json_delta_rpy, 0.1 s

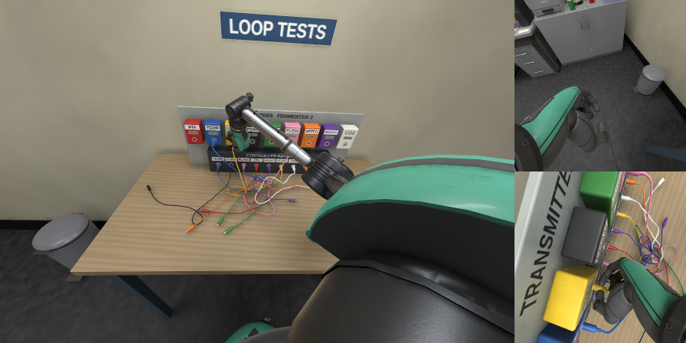R 626 -427 173, 76 13 -64, -50 -52 -70, 1, tips 16 35 106, 19 56 108, 7 45 63, -10 43 56, -22 42 51. L 459 464 176, 26 -37 -89, -56 -81 18, 10, tips 17 -30 106, 18 -65 108, 6 -43 74, -10 -40 66, -22 -39 59. Base. Head -43 37. Camera 96 -58 558, 54 -54 -64, -68 -73 5

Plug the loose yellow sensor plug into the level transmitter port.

{"right": {"position": {"x": 1.8, "y": -1.1, "z": 0.5}, "grip": 0.00}}
